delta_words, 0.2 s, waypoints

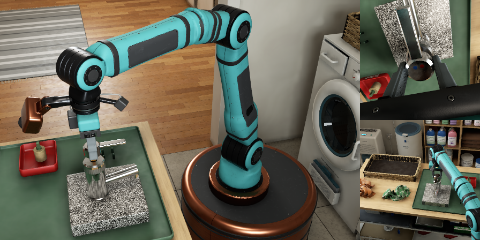R -217 661 832, 0 100 0, 26 0 -97, 43. Camera 1712, 0 57 82, 100 -1 0

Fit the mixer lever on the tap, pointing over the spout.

R down 12 tipaway 0 close 10
